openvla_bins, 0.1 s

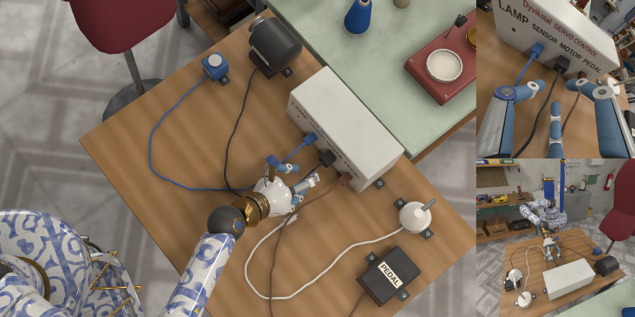R 143 45 1394, 66 -33 67, 63 73 -26, 40, tips 0 -28 147, 24 14 146, -24 14 146. Base. Camera 1397, 0 -32 -95

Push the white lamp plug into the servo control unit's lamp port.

132 137 128 132 126 131 72 128 128 128 128 128 128 128 128 128 128 128 128
